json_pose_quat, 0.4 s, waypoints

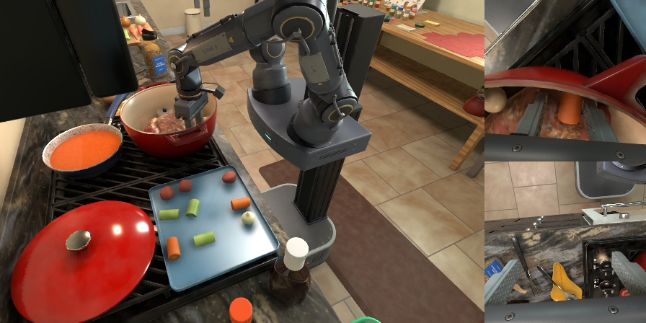R 266 -346 302, 0 0 -100, 0 100 0, 110. L 437 62 74, 0 0 -100, 71 71 0, 43. Base. Camera 575 742 575, -29 -67 -68, -92 40 0
{"right": {"position": [0.266, -0.346, 0.302], "rotation": [0.001, 0.000, -1.000, 0.001], "gripper": 0.110}, "left": {"position": [0.437, 0.062, 0.074], "rotation": [0.001, 0.382, 0.924, -0.002], "gripper": 0.043}, "base": [0.000, 0.000, 0.000]}

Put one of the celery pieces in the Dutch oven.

{"right": {"rotation": [0.001, 0.000, -1.000, 0.002]}, "left": {"position": [0.443, 0.074, 0.162], "rotation": [0.001, 0.335, 0.942, 0.001]}}
